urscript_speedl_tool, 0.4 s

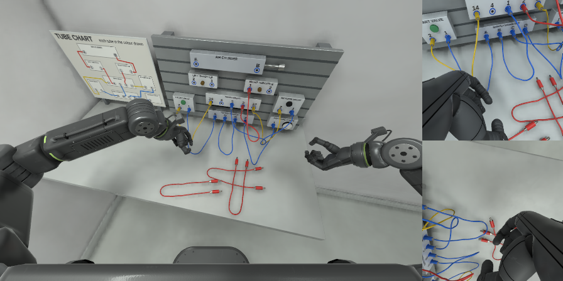R 303 413 299, -74 15 66, 2 98 -20, 15, tips 14 20 91, 14 58 92, 5 37 62, -9 34 55, -18 33 50. L -67 440 312, 47 81 -35, -4 -38 -92, 14, tips 14 -21 90, 14 -59 91, 5 -37 62, -8 -34 56, -18 -33 51. Base. Head 0 52. Camera 612, 0 78 62, 100 0 0

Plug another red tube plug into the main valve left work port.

speedl(in_tool([-0.001, 0.000, 0.000, 0.00, 0.00, 0.00]), a=5) # right
rq_move(209) # right
set_thumb([0.000, 0.000, 0.000]) # right
set_index([0.000, 0.000, 0.000]) # right
set_middle([0.000, 0.000, 0.000]) # right
set_ring([0.000, 0.000, 0.000]) # right
set_little([0.000, 0.000, 0.000]) # right
speedl(in_tool([0.042, -0.089, 0.123, 0.23, 0.01, -0.22]), a=5) # left
rq_move(210) # left
set_thumb([0.000, 0.000, 0.000]) # left
set_index([0.000, 0.000, 0.000]) # left
set_middle([0.000, 0.000, 0.000]) # left
set_ring([0.000, 0.000, 0.000]) # left
set_little([0.000, 0.000, 0.000]) # left
set_base([0.000, 0.000, 0.000])
set_head([0.00, 0.00])
